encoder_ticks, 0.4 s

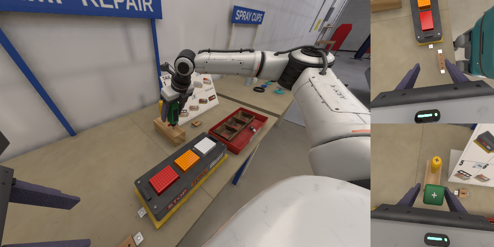R joints 114 51 -109 96 92 -70 36, 578 -273 152, 38 5 -92, 13 -99 0, 78. L joints 125 46 -102 130 117 -68 -2, 322 84 180, 5 -29 -95, -99 -15 0, 84. Torso joints 390. Base. Camera 141 -49 473, 65 -45 -61, -57 -82 0
3343,2632,808,3135,3090,1250,2461,78,3467,2575,884,3526,3380,1272,2031,84,390,0,0,2048

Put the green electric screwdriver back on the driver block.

3392,2651,841,3156,3121,1181,2457,78,3467,2575,884,3526,3380,1272,2030,84,390,0,0,2048
